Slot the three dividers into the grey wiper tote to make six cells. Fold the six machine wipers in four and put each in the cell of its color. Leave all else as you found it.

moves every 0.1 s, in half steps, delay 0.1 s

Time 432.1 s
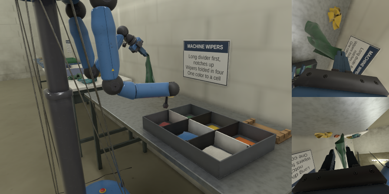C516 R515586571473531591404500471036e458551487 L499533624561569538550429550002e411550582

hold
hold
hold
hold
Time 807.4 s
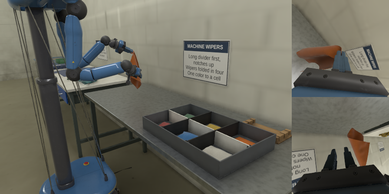C516 R483572633529547584405500533026e388549568 L471531687582542538557430456002e356550664

hold
hold
hold
hold
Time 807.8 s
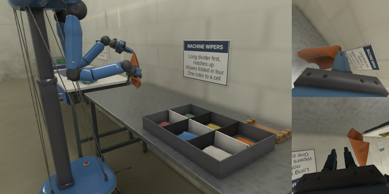C516 R483572633529547584405500533026e388549568 L471531687582542538557430456002e356550664

hold
hold
hold
hold
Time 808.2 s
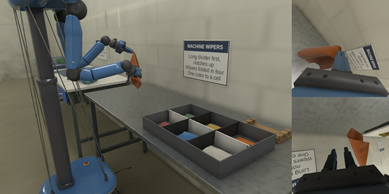C516 R483572633529547584405500533026e388549568 L471531687582542538557430456002e356550664

hold
hold
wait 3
R498500501 L500498500500498500500
R494500502502502499500 L500498500500496500500
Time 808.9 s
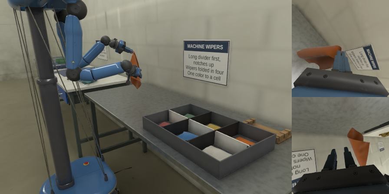C516 R483572633529547584405500533026e388549568 L471531687582542539557430456002e357550664

R491498505502504499500 L500498497500494500500
R488498504500506497500 L500498497502492499500
R485498504502508496500 L499498498502488499500
R482496507503508497500 L499500498500486500500
